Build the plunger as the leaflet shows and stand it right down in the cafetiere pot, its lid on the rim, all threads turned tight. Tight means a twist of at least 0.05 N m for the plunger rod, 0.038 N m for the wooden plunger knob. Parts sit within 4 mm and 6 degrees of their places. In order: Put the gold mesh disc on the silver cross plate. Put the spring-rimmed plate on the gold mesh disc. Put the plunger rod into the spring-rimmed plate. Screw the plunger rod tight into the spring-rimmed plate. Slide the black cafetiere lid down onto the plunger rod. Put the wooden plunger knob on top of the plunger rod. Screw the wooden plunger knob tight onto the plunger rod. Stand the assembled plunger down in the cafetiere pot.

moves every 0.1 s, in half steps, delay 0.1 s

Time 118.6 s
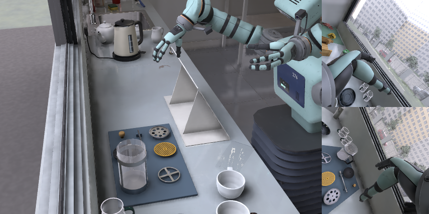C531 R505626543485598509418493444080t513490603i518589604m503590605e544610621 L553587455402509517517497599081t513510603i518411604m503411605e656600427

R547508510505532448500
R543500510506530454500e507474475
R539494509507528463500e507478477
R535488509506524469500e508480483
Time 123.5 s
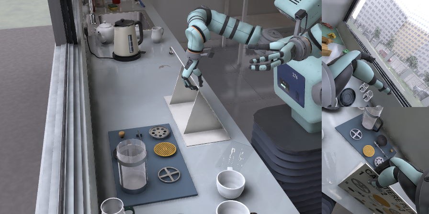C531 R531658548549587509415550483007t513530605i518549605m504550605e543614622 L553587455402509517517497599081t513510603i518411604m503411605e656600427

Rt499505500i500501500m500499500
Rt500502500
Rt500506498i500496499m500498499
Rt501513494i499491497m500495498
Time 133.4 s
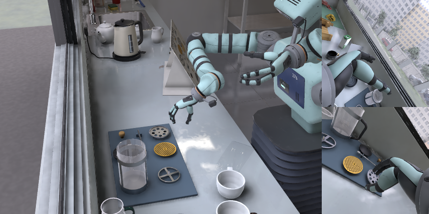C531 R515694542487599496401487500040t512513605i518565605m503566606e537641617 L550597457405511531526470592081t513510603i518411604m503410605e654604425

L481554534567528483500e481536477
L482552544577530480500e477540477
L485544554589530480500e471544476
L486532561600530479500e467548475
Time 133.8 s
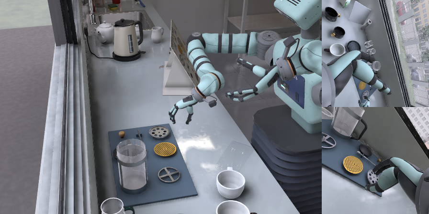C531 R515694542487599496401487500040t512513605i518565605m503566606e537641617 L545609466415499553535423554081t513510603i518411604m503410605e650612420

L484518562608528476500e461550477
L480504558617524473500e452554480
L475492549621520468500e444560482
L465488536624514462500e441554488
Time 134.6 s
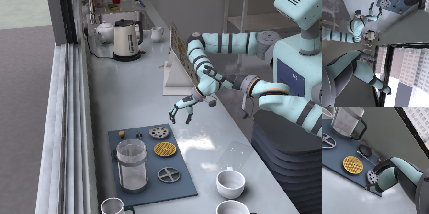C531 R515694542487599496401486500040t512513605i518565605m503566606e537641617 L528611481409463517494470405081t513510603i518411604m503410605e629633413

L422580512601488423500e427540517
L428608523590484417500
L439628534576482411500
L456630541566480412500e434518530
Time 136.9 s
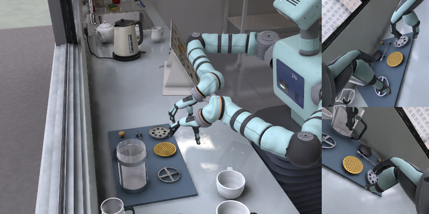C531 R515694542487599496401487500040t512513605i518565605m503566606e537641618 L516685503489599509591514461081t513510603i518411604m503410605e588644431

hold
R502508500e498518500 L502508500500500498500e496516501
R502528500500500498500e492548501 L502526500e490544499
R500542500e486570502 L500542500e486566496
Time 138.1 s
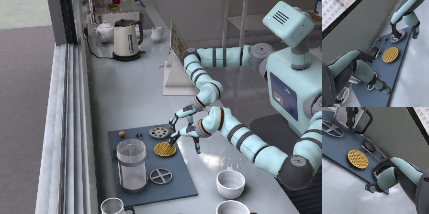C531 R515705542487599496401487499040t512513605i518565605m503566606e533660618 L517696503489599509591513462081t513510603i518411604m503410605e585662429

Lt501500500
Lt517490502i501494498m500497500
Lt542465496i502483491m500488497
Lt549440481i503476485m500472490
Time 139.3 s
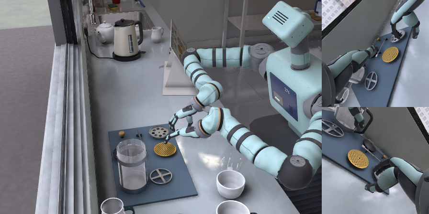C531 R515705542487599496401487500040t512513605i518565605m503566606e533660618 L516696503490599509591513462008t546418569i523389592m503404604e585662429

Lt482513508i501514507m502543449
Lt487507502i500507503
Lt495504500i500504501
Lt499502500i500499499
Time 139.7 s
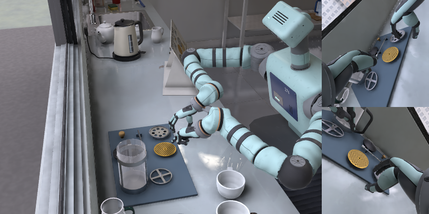C531 R515705542487599496401487500040t512513605i518565605m503566606e533660618 L516696503490599509591513462000t528432579i524409604m505466556e585662429

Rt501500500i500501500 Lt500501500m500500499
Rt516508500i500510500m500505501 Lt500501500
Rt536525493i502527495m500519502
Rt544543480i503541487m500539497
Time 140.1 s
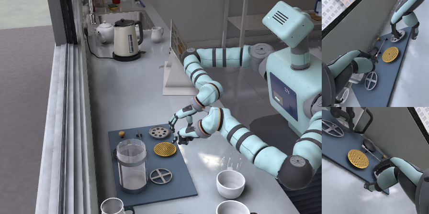C531 R515705542487599496401487500041t521516605i518571605m503569606e533660618 L516696503490599509591513462000t528434579i524411604m505466554e585662429

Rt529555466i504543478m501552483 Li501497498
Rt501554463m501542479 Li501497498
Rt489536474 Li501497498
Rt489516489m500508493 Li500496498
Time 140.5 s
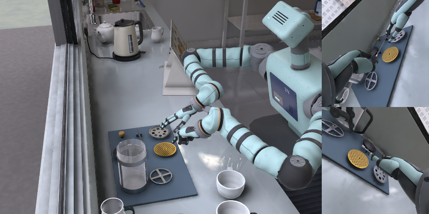C531 R515705542487599496401487500031t559577568i522617585m504623591e533660618 L516696503490599509591513462000t528434579i524411604m505466554e585662429

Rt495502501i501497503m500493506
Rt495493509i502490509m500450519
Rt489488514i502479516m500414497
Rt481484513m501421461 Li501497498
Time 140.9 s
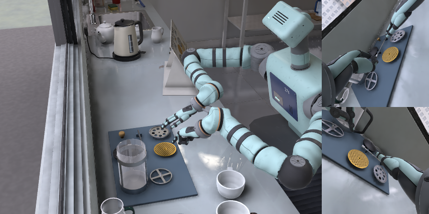C531 R515705542487599496401487500010t548582569i523613589m505597605e533660618 L516697503490599509591513462000t528434579i524411604m505466554e585662429

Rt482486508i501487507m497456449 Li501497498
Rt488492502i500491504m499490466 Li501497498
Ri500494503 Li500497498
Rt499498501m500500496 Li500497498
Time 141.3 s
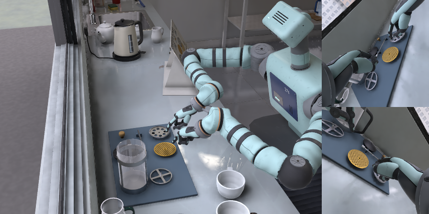C531 R515705542487599496401487500000t528567579i524595600m504534556e533660618 L516697503490599509591513462000t528434579i524411604m505466554e585662429

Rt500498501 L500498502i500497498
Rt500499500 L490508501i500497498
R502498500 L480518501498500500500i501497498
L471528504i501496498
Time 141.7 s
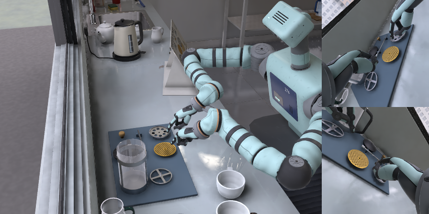C531 R515705542487599496401487500000t528566579i524592602m504534554e533660618 L514698503490599509591513462000t528434579i523411604m505466554e585663430

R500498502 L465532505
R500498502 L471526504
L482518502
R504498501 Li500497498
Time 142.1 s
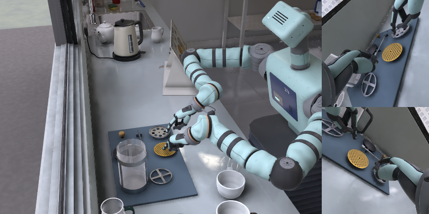C531 R514706542487599496401487500000t528566579i524592602m504534554e533660618 L507705504490599509591512461000t528434579i524411604m505466554e581667434

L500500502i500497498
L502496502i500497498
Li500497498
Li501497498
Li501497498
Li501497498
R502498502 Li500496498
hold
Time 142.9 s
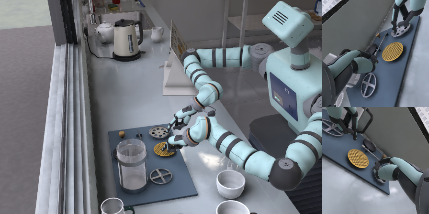C531 R515706542487599496401487500000t528566579i524592602m504534554e533660618 L507706504490599509591513461000t528434579i524411604m505466554e581668434

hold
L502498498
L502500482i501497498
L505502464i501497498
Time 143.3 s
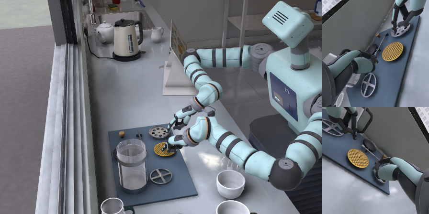C531 R514706542487599496401487500000t528566579i524592602m504534554e533660618 L507706504490599509591513461000t528434579i524411604m505466554e581668434

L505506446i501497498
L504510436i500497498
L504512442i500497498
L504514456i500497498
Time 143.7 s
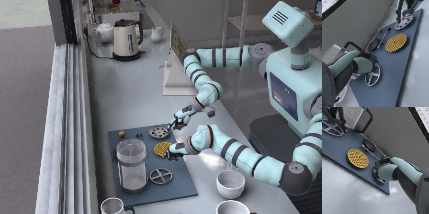C531 R515706542487599496401487499000t528566579i524592602m504534554e533660618 L507708492490599509591513461000t528434579i524411604m505466554e587668429

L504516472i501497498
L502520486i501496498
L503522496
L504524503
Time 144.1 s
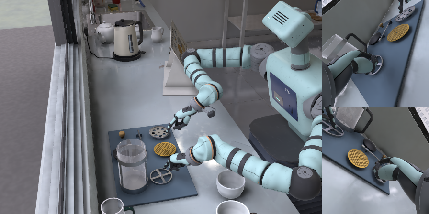C531 R515706542487599496401487500000t528566579i524592602m504534554e533660618 L508712485490599509591513461000t528434579i524411604m505466554e591669426

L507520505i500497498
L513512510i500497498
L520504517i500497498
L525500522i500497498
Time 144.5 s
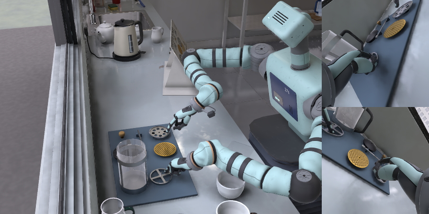C531 R515706542487599496401487499000t528566579i524592602m504534554e533660618 L509717486490599509591513461000t528434579i524411604m505466554e592672426

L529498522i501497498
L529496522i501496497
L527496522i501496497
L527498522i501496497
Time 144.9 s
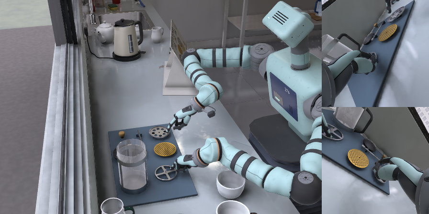C531 R515706542487599496401487499000t528566579i524592602m504534554e533660618 L515717491489599509591513462000t528434579i524411604m505466554e593673426

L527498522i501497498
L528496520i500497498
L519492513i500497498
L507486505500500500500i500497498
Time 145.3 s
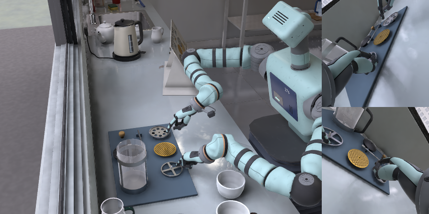C531 R515706542487599496401487500000t528566579i524592602m504534554e533660618 L520717495489599508591513462000t528434579i524410604m505466554e594674425

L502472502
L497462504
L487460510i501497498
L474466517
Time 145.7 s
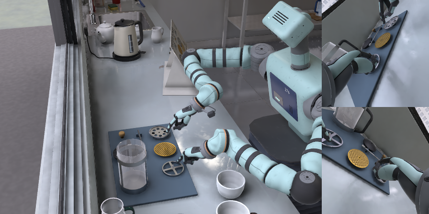C531 R515706542487599496401487500000t528566579i524592602m504534554e533660618 L521712496489599508591513462000t528434579i524410604m505466554e593671425

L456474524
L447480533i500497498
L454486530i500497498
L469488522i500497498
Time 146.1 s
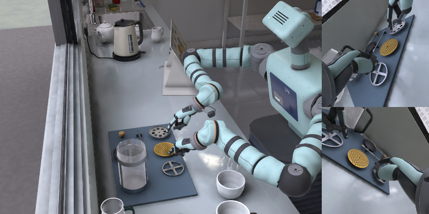C531 R515706542487599496401487500000t528566579i524592602m504534554e533660618 L511707501490599509591512462000t528434579i524411604m505466554e585669431

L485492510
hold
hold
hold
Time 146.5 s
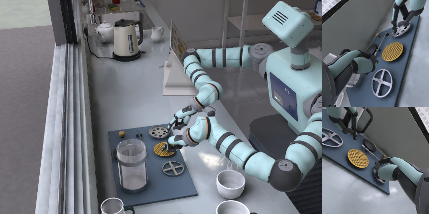C531 R515706542487599496401487499000t528566579i524592602m504534554e533660618 L507706504490599508591513462000t528434579i524411604m505466554e581669435

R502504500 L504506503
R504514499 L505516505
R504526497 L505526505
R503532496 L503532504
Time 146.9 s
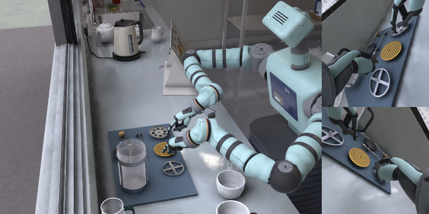C531 R515708542487599496401487500000t528566579i524592602m504534554e533661618 L507709504490599508591513462000t528434579i524411604m505466554e581671435

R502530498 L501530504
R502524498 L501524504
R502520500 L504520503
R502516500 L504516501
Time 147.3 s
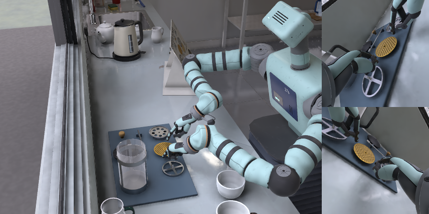C531 R515715541487599496401487500000t528566579i524592602m504534554e534666617 L507715505490599508591513462000t528434579i524411604m505466554e582675436

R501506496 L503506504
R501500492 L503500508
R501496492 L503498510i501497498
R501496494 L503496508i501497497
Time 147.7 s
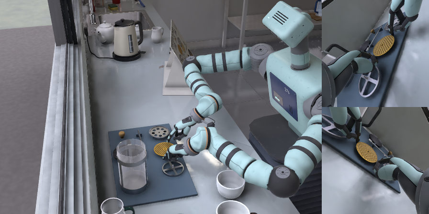C531 R515717540487599496401487499000t528566579i524592602m504534554e534668616 L507717506489599508591513462000t528434579i523411604m505466554e582677436

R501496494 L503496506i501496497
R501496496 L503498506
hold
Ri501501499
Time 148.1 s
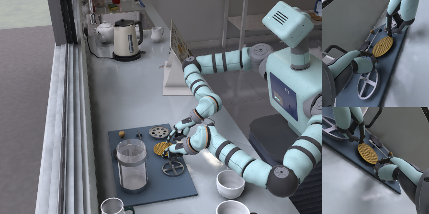C531 R514717539487599496401487500000t528566579i523592602m504534554e534668615 L508718507489599508592513462000t528434579i523408602m505466554e581677437

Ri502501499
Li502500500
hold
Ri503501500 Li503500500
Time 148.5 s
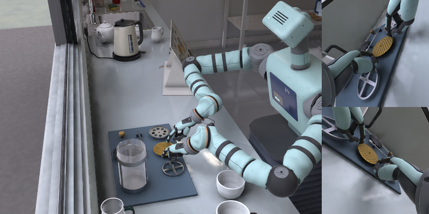C531 R514717539487599496401487500000t528566579i523592602m504534554e533668615 L508717507489599509592513462000t528434579i523408602m505466554e581677437

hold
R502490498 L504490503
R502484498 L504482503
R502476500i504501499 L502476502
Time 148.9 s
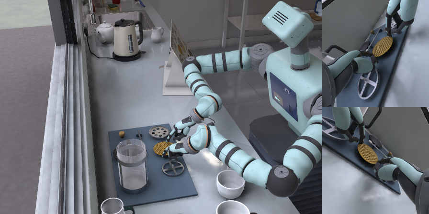C531 R514716539487599496401487500000t528566579i523592602m504534554e533668615 L508717507489599508592513462000t528434579i523409602m505466554e581677437

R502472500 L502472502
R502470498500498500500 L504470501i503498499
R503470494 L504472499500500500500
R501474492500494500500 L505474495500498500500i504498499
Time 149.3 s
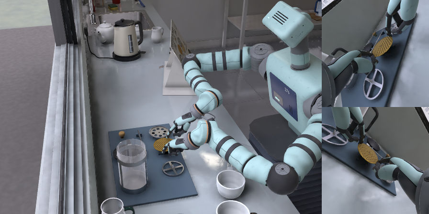C531 R514711539487599496401487500000t528566579i524592602m504534554e533665615 L508711507489599508592513462000t528434579i523408602m505466554e581674436

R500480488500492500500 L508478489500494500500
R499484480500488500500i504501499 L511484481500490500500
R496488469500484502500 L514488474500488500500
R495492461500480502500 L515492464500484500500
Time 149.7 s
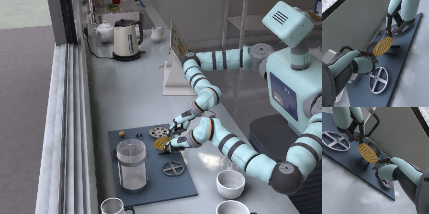C531 R513708535487599495401487493000t528566579i524592602m504534554e532663614 L509708503489599508594513469000t528434579i524408602m505466554e582671434

R494496455498478500500 L518496458500482500500
R494496453498476500500 L518498458498480500500
R494496455500476500500 L516498458498480500500
R492496457500478500500 L515496462500482500500i504499500
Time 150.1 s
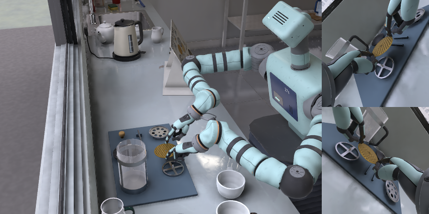C531 R512707526488599493403487478000t528566579i524592602m504534554e532665609 L512708493488599506598513483000t528434579i524408602m505466554e587670429

R493496459498480502500i504501500 L514496468500482500500e516490486
R496496467498482502500 L512496473500486500500i504498500
R497496473500486500500i505501500 L509496479498490500500i504498499
R498496482500490500500 L508496487498492500500i504497499
